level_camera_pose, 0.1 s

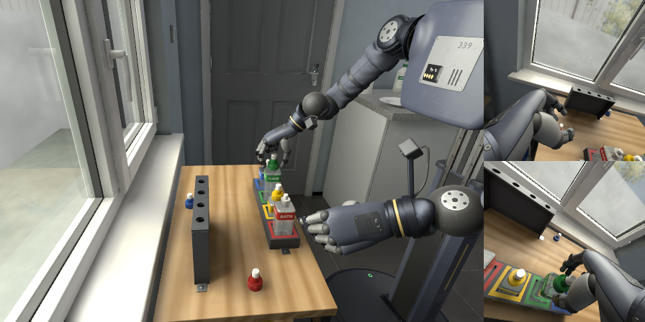R 114 394 795, 0 100 1, -99 0 10, 43, tips 15 17 125, 24 76 125, 6 75 125, -10 41 59, -22 41 53. L 147 328 433, -36 57 74, 90 0 44, 16, tips 15 -25 124, 15 -69 125, 6 -43 74, -10 -40 66, -22 -39 60. Camera 556, 2 44 90, 100 -3 0
R529599449500600501401500510043t500500500i500500500m500500500r500500500l500500500 L537582358464557574590500544016t500500500i500500500m500500500r500500500l500500500

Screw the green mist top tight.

R529598449500600500406500466044i500501500r500499506l501498504 L537582358464557574590500544015i500501500l501500499
